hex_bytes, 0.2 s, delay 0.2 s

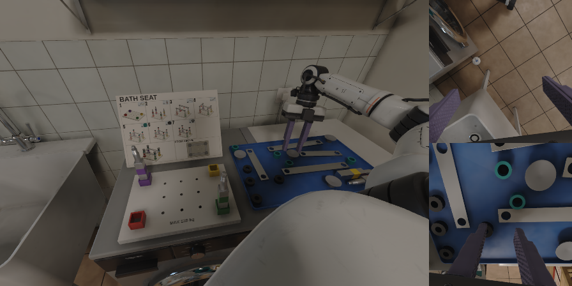R 298 403 501, -9 97 -22, 99 7 -8, 42. L -404 236 -28, 0 100 0, -27 0 -96, 128. Base. Head -46 37. Camera 522, 0 60 80, 100 0 0

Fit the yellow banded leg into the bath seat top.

8269138038938159AFAB5800800800800800800000800800800800800
